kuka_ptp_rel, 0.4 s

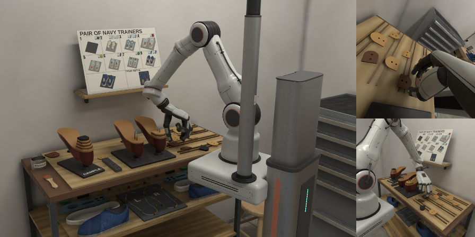R joints 0 26 111 -57 78 114, 514 -123 60, -2 3 -100, -44 -90 -2, 44, tips 21 33 177, 34 99 178, 9 99 178, -14 57 94, -30 56 85. Torso joints 530. Base. Camera -719 1252 717, 64 -72 -29, -75 -67 0

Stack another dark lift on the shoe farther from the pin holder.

PTP_REL {A1 0.00, A2 0.76, A3 -0.42, A4 -0.23, A5 -0.59, A6 -0.02}
GRIP(44.3)
